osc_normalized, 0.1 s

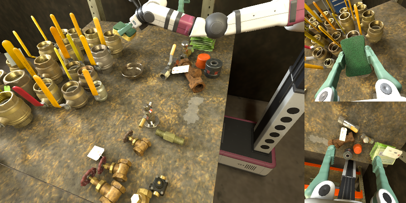R 523 65 344, 0 0 -100, 0 -100 0, 100. L 763 207 280, 81 -8 -58, -10 -99 0, 49. Camera 332 928 677, 28 -61 -74, -94 -34 -8

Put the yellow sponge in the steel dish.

[0.002, -0.003, -0.032, 0.000, 0.000, 0.000, -1.00, 0.001, 0.006, -0.033, 0.000, 0.000, 0.000, 0.04]
